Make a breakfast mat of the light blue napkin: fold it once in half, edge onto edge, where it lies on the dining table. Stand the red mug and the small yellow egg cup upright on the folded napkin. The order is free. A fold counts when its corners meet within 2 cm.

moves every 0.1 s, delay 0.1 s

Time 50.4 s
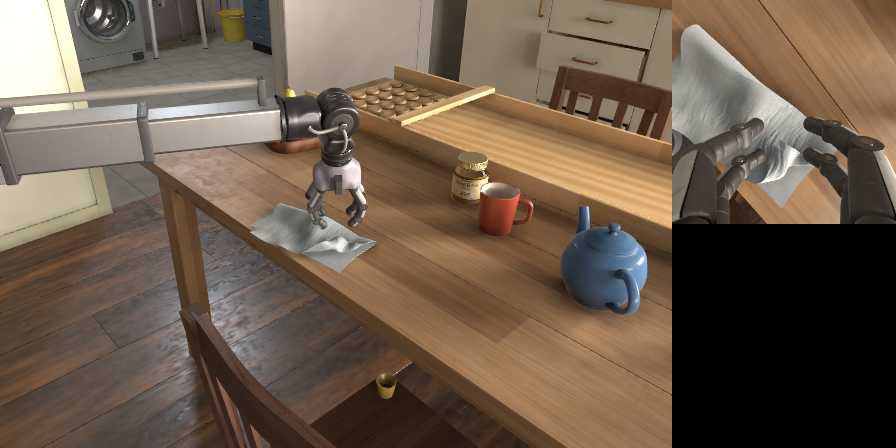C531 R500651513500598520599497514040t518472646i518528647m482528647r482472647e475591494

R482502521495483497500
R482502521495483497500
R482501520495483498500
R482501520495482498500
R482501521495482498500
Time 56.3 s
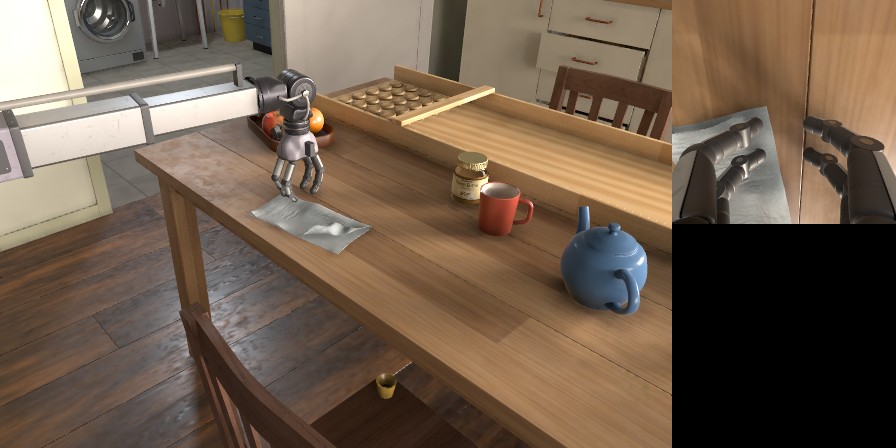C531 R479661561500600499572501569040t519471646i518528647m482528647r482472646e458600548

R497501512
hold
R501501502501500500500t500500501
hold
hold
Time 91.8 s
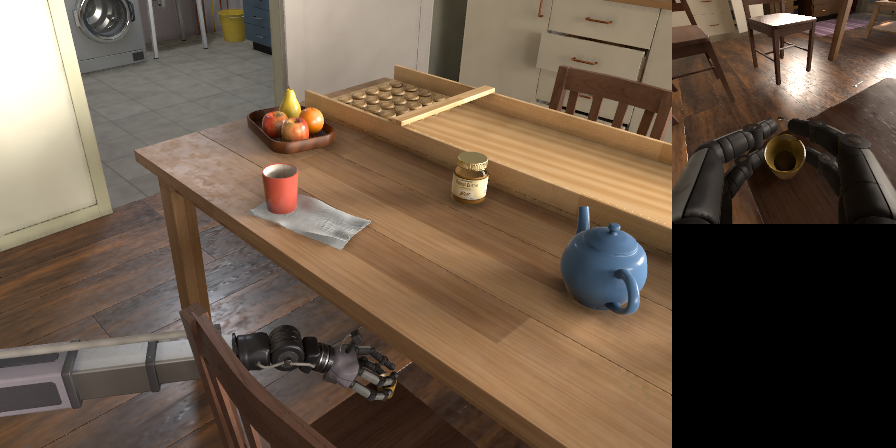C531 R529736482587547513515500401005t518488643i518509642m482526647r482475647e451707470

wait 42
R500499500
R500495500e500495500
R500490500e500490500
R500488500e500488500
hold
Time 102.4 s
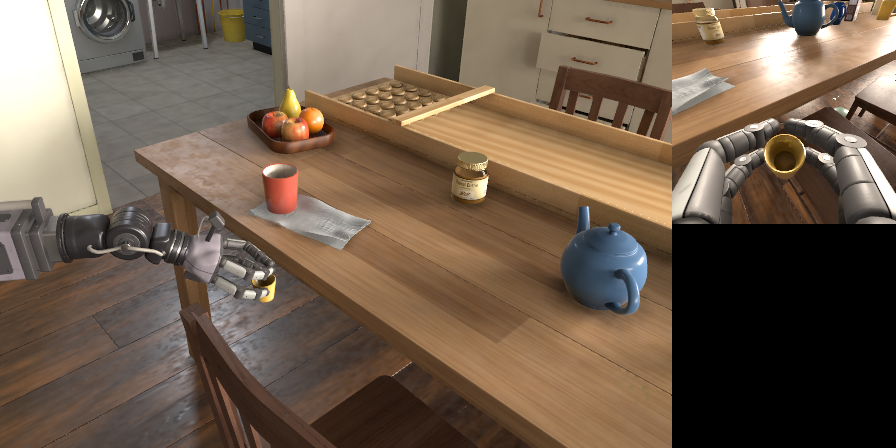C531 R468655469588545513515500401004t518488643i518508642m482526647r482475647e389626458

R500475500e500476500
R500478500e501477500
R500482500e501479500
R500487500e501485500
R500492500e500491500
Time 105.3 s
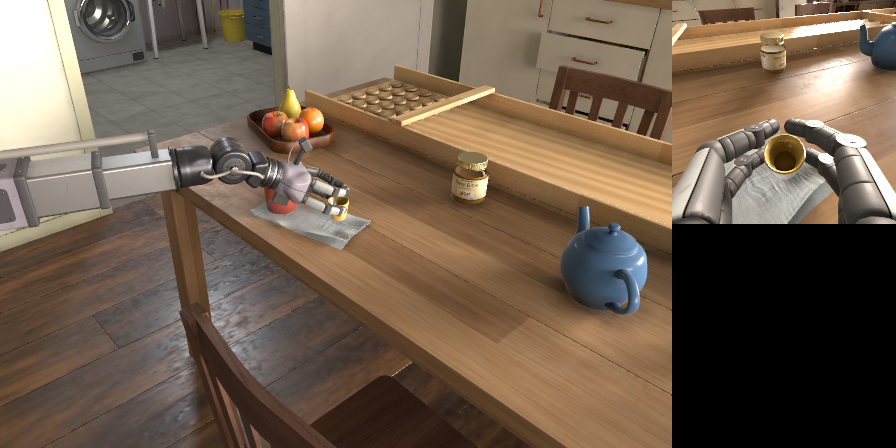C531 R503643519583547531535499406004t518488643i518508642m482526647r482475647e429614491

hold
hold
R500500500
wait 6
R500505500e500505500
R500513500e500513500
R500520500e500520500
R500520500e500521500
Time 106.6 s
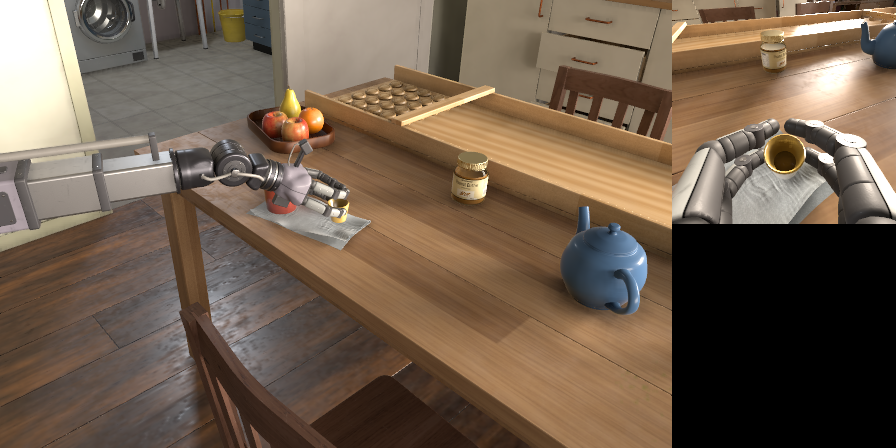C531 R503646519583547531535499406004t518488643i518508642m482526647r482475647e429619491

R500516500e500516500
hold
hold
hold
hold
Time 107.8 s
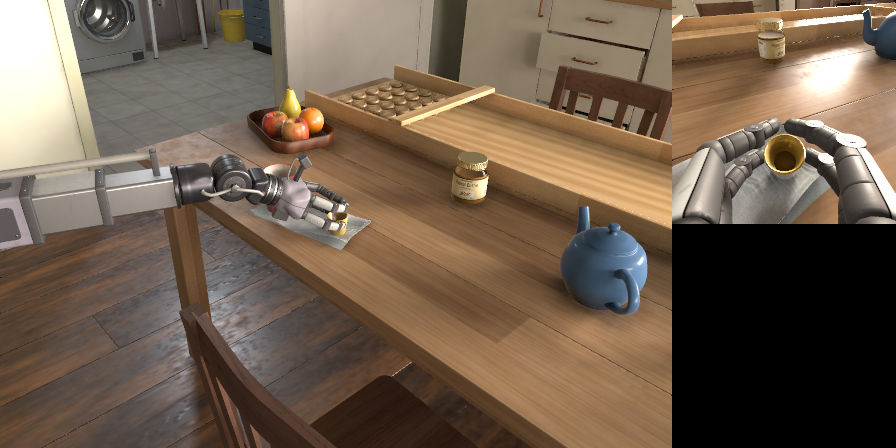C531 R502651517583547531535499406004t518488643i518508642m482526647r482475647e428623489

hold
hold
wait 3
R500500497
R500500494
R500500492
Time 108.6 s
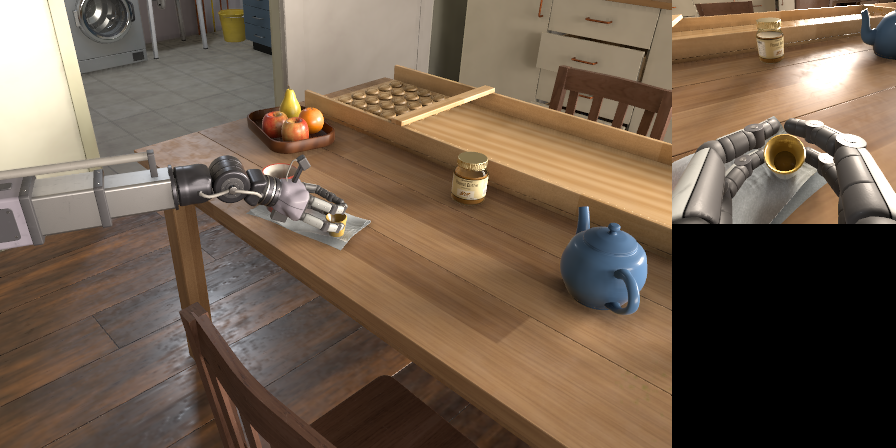C531 R502651515583547531535499406004t518488643i518508642m482526647r482475647e427623488

R500500492
hold
hold
hold
hold
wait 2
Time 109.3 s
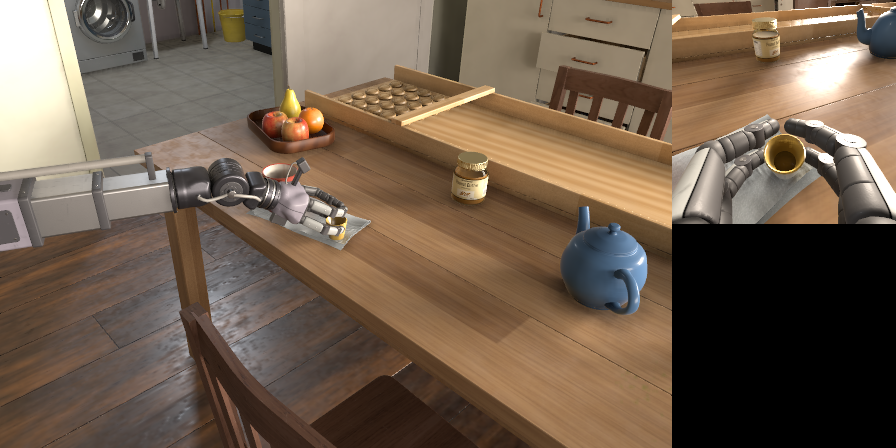C531 R502651513583547531535499406004t518488643i518508642m482526647r482475647e427623486

hold
hold
hold
R500501500
R500503500e500503500
R500504500e500504500
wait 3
Rt500499500i500501500m500482494r500518494
Rt500493502i500508502m500489497r500510497
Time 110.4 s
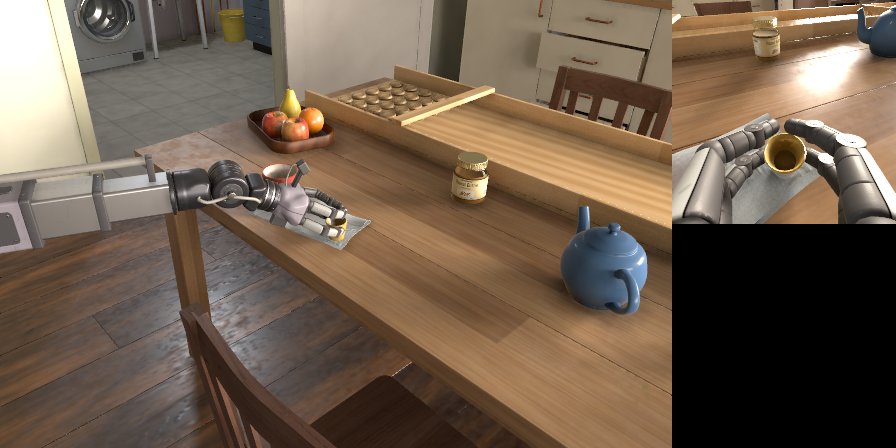C531 R502652513583547531535499406004t518488643i518508642m482525647r482475647e427624486

Rt500483503i500519504m500501499r500498499
Rt500479503i500524504m500509500r500490500
Ri500519502m500510500r500489500
hold
Rr500497500
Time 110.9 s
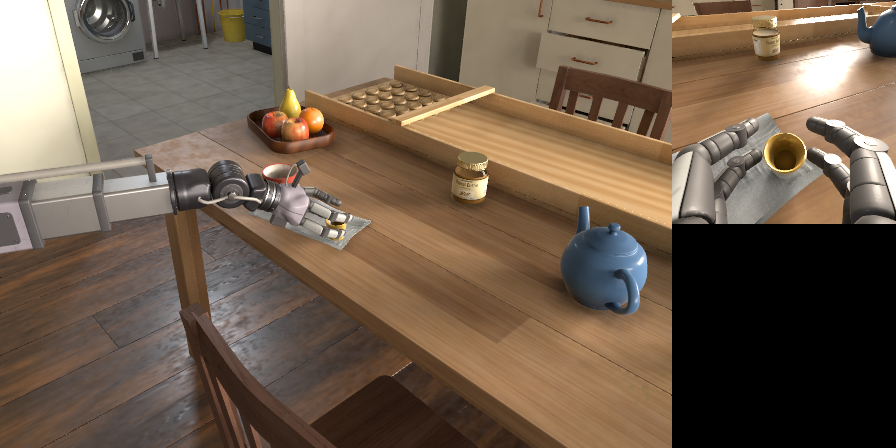C531 R502653513583547531535499406052t518466647i518534646m482534646r482465647e427624486

Rt500499500m500501500
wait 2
R500499500
R500494500e500494500
R500486500e500486500
R500480500e500480500
R500482500e500482500
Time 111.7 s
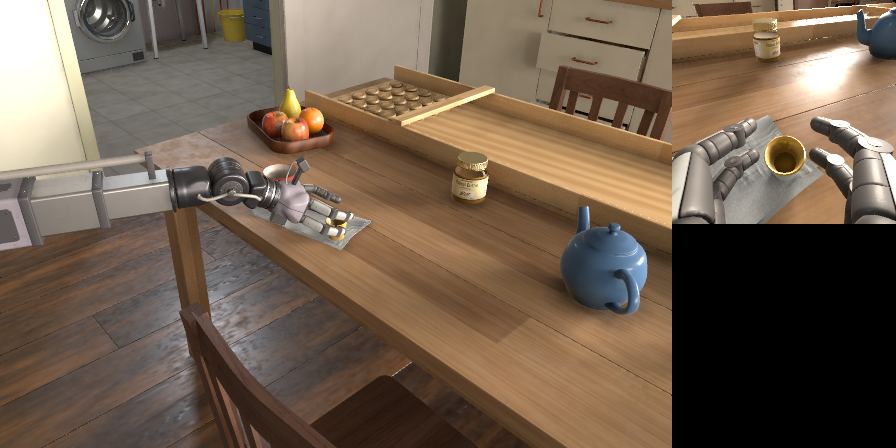C531 R502649513583547531535499406054t518465647i518535646m482535646r482465646e427619486

R500488500e500488500
hold
hold
hold
hold
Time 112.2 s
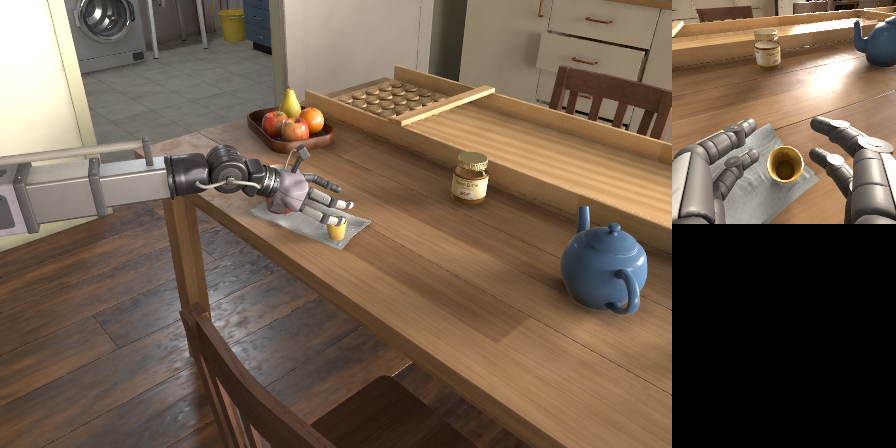C531 R502645513583547531535499406054t518465647i518535646m482535646r482465646e427616486

R498500499t500499500i500501500m500501500
R489500496t500493500i500506500m500506500r500494500
R478500492t500488500i500512500m500512500r500488500
R464500488t500484500i500516500m500516500r500484500
R454500485t500483500i500518500m500518500r500482500
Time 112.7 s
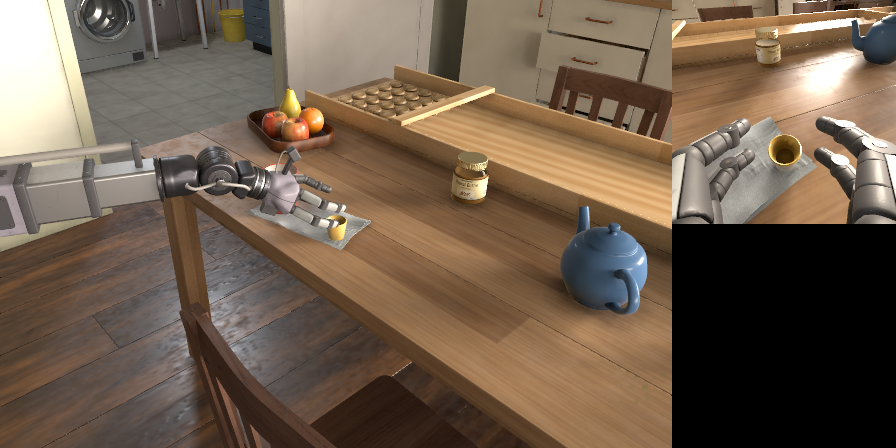C531 R494645510583547531535499406077t518453647i518546646m482546647r482454647e419616483

R449500483t500483500i500518500m500518500r500482500
R452500484t500486500i500518500m500518500r500482500
R463501488t500485500i500516500m500516500r500484500
R473501491
R487501495t500494500
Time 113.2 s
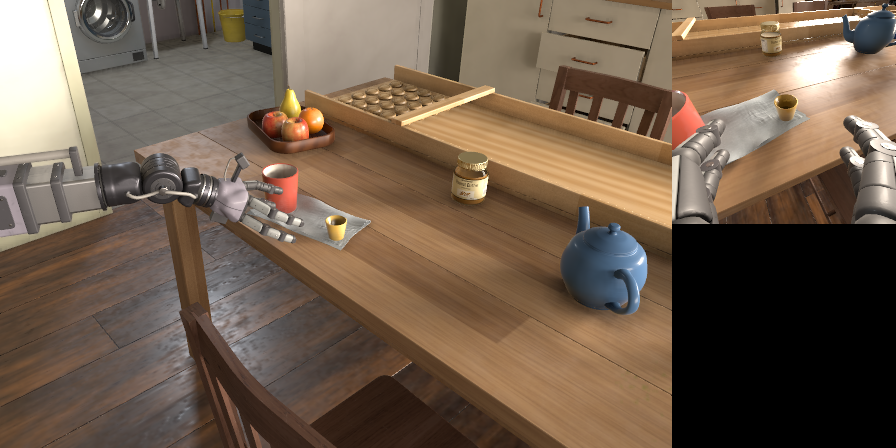C531 R472645503583547531535499406126t518428647i518573647m482573647r482427647e398616476

R495500498i500501500m500501500r500499500
hold
hold
hold
hold
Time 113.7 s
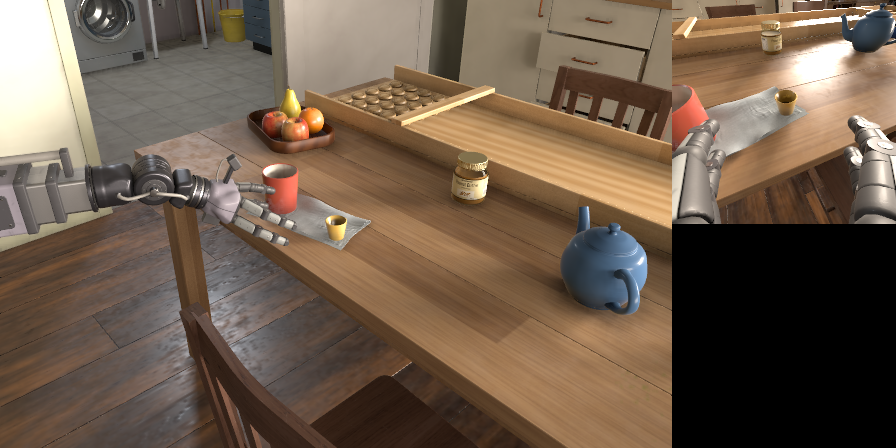C531 R471645502583547531535499406126t518426647i518574647m482574647r482426647e397616476

hold
hold
hold
hold
hold
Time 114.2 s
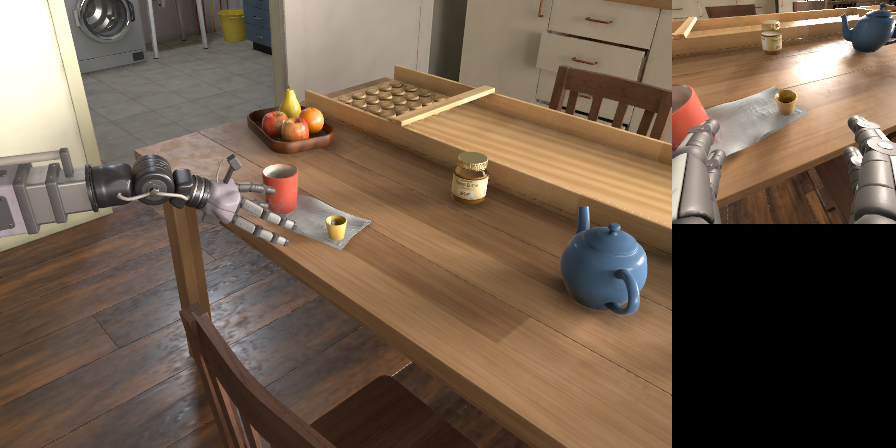C531 R471645502583547531535499406126t518426647i518574647m482574647r482426647e397616476

done
